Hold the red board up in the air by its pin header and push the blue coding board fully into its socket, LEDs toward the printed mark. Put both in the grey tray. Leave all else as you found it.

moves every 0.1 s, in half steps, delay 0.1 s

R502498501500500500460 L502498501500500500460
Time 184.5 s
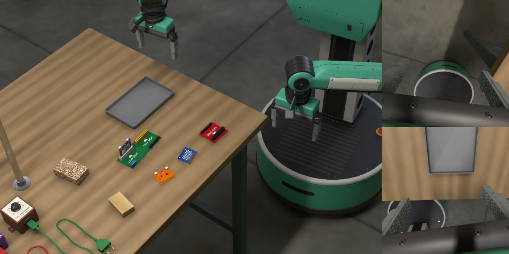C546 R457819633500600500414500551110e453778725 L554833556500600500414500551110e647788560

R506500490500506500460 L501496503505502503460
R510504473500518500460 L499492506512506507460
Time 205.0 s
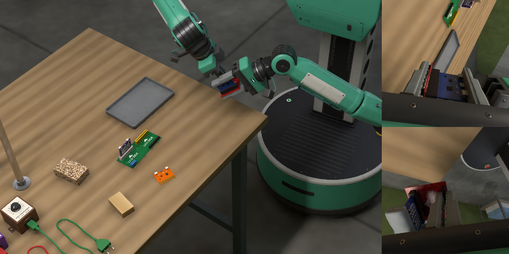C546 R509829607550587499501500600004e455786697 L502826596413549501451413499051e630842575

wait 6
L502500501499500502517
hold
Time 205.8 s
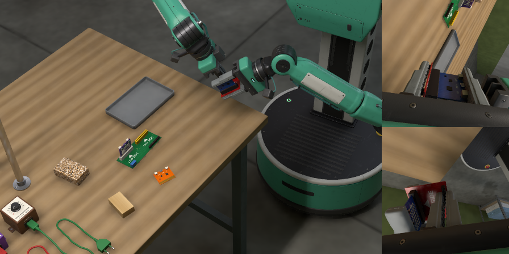C546 R509829607550587499501500600004e455786697 L502826596413549501450413499051e630842575

hold
hold
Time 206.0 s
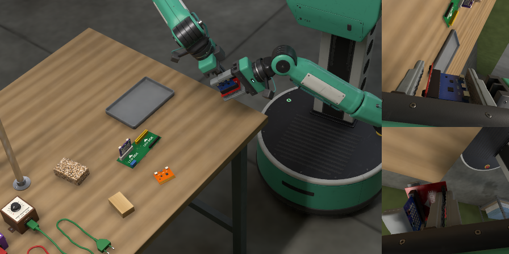C546 R509829607550587499501501600004e456786697 L501826596413549501451413499068e630842576

hold
hold
L525486501
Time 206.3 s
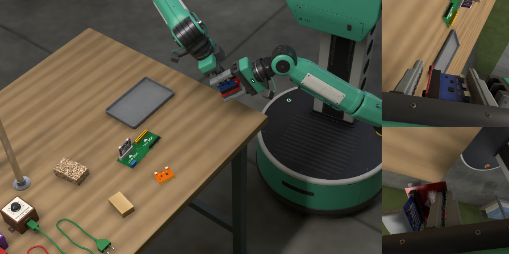C546 R509829607550587499501501600004e456786696 L501826596413549501451413499068e630842576

L549470500
L573454500e544490482
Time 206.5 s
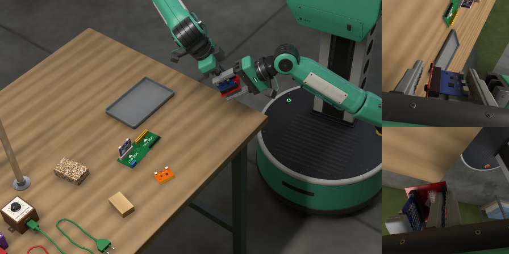C546 R509829607550586499501500600004e455786697 L505825596413549500451413499068e631842575

R499498502 L587446499e553486479
R477502507500500507500 L594444499e559480477
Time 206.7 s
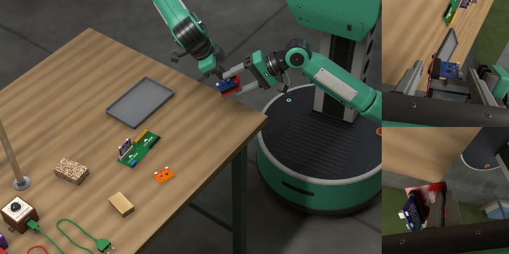C546 R509829607550587499501500600004e455786697 L513819595413549500451413499068e636841573

R452504513500500512500 L593444498
R425506520500500516500 L575454499
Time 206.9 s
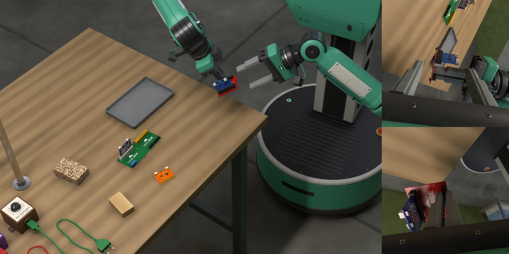C546 R504829608546589499501500600004e455785699 L526812595413549500451413499068e646838569

R404508526500500519500 L556466501
R394510527502500520500e495492532 L529480502
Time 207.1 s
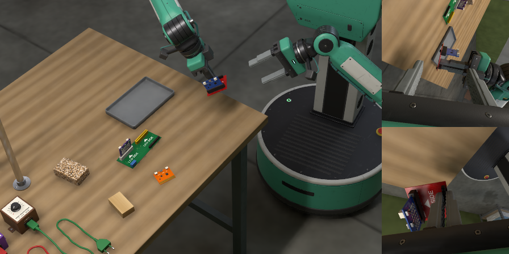C546 R496830610542591499501501600004e455785701 L531809595413549500451413499068e649837568

R397510526502500520500 L511492502
R397510526501500522500
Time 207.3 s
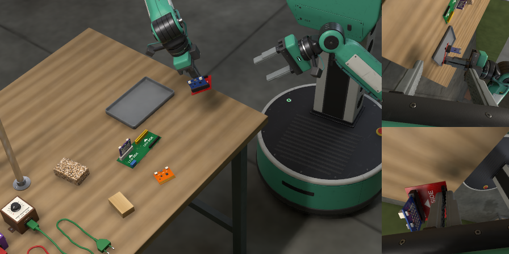C546 R482832614534594500501500600004e453784707 L533808595413549500451413499068e652835567

R397510526499500521500
R396508528499500521500
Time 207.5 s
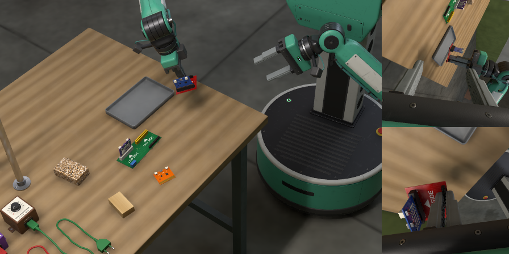C546 R470833617526596499501500600004e453785710 L533808595413549500451413499068e652835567

R397508526502500520500e498496518
R398510524502500520500e500494516 L503498499
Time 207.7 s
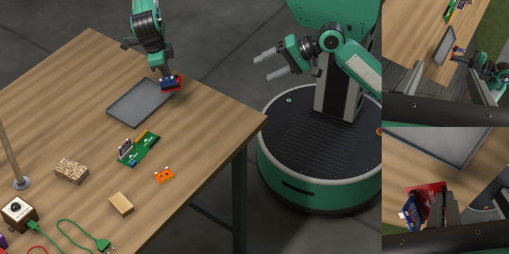C546 R461834619521598500501500600004e453785712 L533808595413549500451413499068e652835567

R401516524501500522500e499502513
R412536521499500521500e498510511
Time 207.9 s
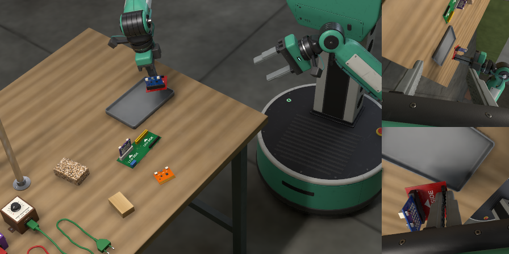C546 R449836622514599500501499600004e453784714 L533808595413549500451413499068e652835567

R431554517499500521500
R460560511500500519500
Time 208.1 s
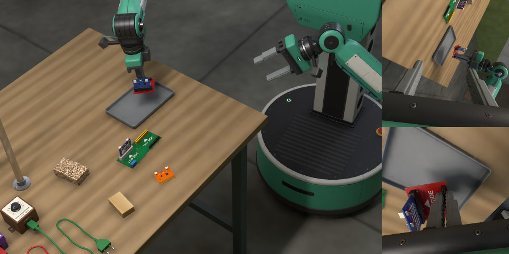C546 R440841624507600500501500600004e452785715 L533808595413549500451413499068e652835567

R488554504501500514500
R500530500499500509500
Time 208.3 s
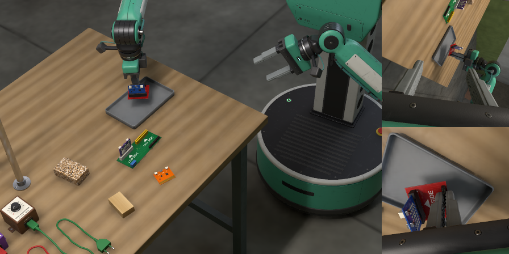C546 R436849625499600501501499600004e452788716 L533808595413549500451413499068e652835567

hold
hold
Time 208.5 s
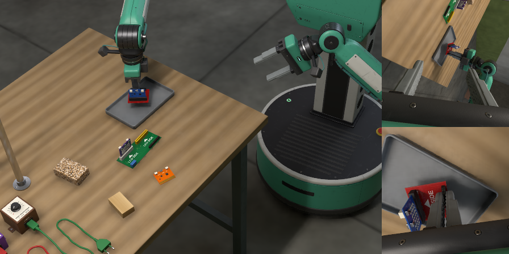C546 R436850625498600500501500600004e452788717 L533808595413549500451413499068e652835567

R504496500
hold
hold
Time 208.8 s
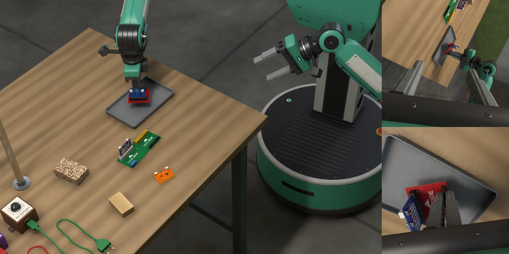C546 R436850625498600500501500600004e452788717 L533808595413549500451413499068e652835567

hold
R503496499
hold
R504496500
hold
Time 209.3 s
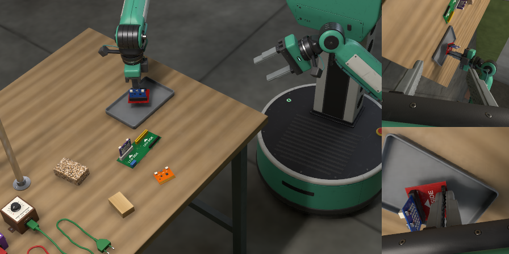C546 R437850625498600500501500600004e452788716 L533808595413549500451413499068e652835567

hold
R503518502
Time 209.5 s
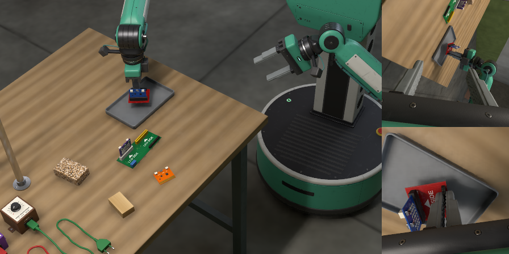C546 R437850625498600500501500600004e452788717 L533808595413549500451413499068e652835567

R504536505
R504532505
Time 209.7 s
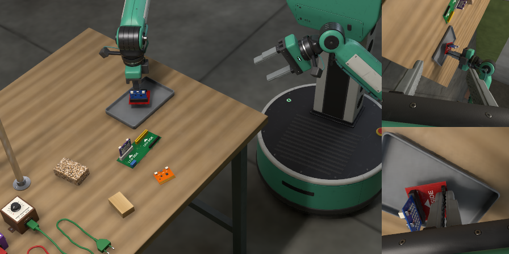C546 R437853625498600501501500600004e452789716 L533808595413549500451413499068e652835567

R503518502
R504508500 L503498502
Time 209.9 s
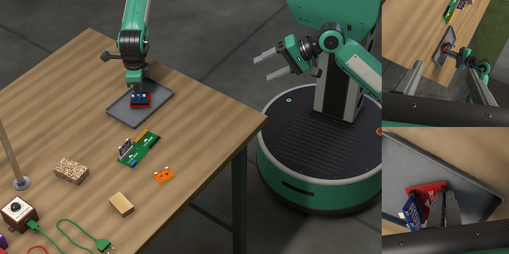C546 R437857625498600500501500600004e452791717 L533808595413549500451413499068e652835567

R503500499
hold
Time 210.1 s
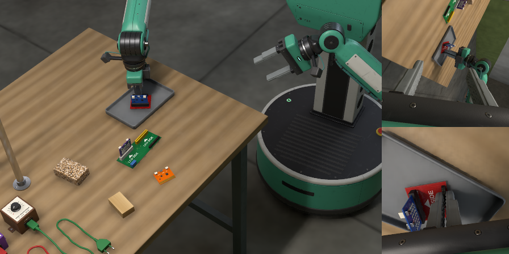C546 R437857625498600500501500600004e452791717 L533808595413549500451413499068e652835567

hold
R502498501500500500514
hold
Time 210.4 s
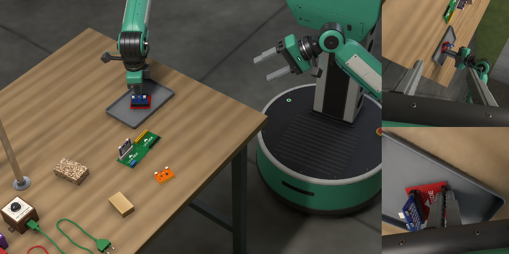C546 R437857625498600500501500600014e452791717 L533808595413549500451413499068e652835567

hold
hold
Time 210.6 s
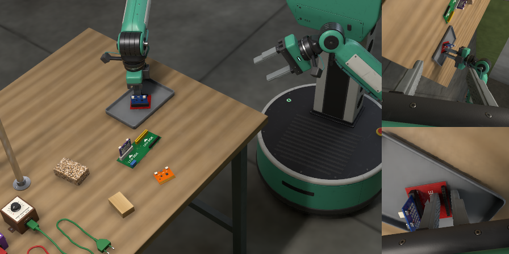C546 R437857625498600500501500600018e452791717 L533808595413549500451413499068e652835567

R504494500
R504478500
R502456501
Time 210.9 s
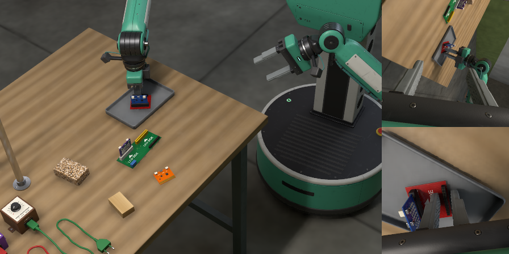C546 R437857625498600500501500600018e452791717 L533808595413549500451413499068e652835567

R502432501
R502416501500500500532e502468492
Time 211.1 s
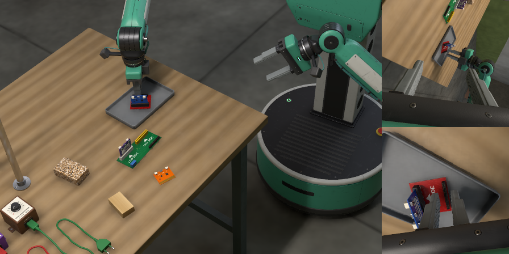C546 R437851625498600500501500600018e452790717 L533808595413549500451413499068e652835567

R502408501
R502410501
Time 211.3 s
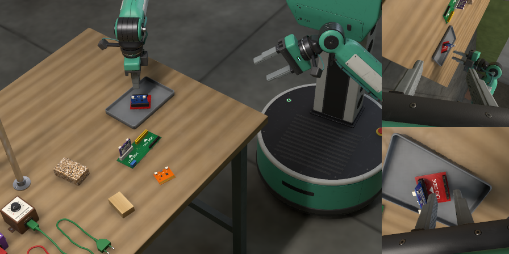C546 R437839625498600500501500600047e452784717 L533808595413549500451413499068e652835567

R503426502
R504448500
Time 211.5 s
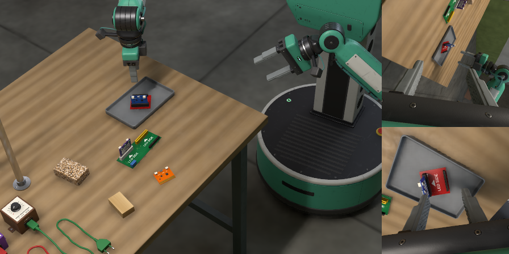C546 R437832625498600500501500600050e452783717 L533808595413549500451413499068e652835567

R502472501
hold
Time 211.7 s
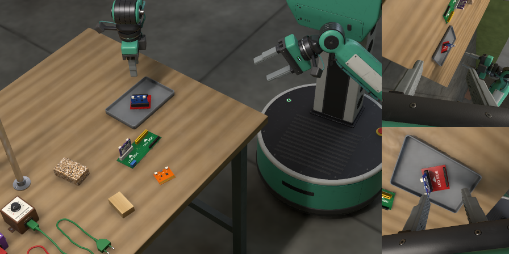C546 R437827625498600500501500600050e453781717 L533808595413549500451413499068e652835567

hold
hold
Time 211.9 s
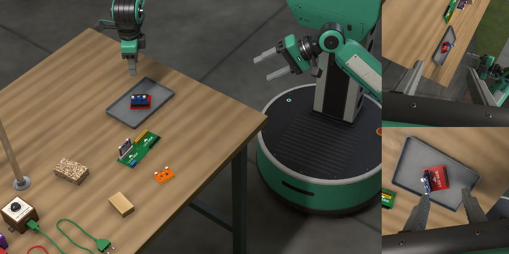C546 R437827625498600500501500600050e453781717 L533808595413549500451413499068e652835567

hold
hold
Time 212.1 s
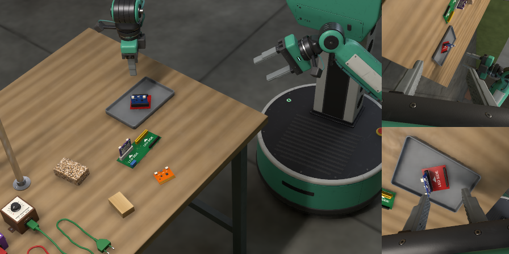C546 R437827625498600500501500600050e453781717 L533808595413549500451413499068e652835567

hold
hold
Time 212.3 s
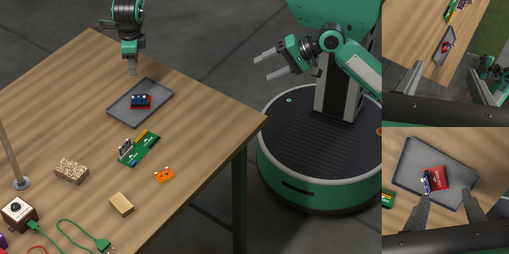C546 R437827625498600500501500600050e453781717 L533808595413549500451413499068e652835567

hold
hold
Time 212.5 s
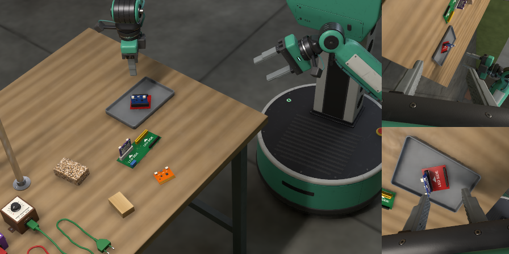C546 R437827625498600500501500600050e453781717 L533808595413549500451413499068e652835567

done
